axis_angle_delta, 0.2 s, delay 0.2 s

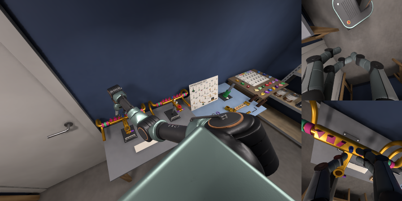R 612 -156 1044, 0 0 -100, 28 -96 0, 19, tips 0 -19 145, 12 17 147, -12 18 146. L 193 269 943, -2 -2 -100, -81 58 0, 8, tips 0 6 144, 12 -33 146, -12 -5 145. Base. Head -38 47. Camera 116 -48 1693, 54 -42 -73, -61 -79 0

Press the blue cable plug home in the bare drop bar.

right position: 0.0 0.2 -0.1; gripper: 1.9; thumb: 0.0 0.0 0.0; index: 0.0 0.1 0.0; middle: 0.0 0.1 0.0
left position: 0.0 0.0 0.0; rotation: 0.72 -0.69 -0.04 0.1; gripper: 0.7; thumb: 0.0 -0.1 0.0; index: 0.0 0.0 0.0; middle: 0.0 0.1 0.0
base: 0.0 0.0 0.0
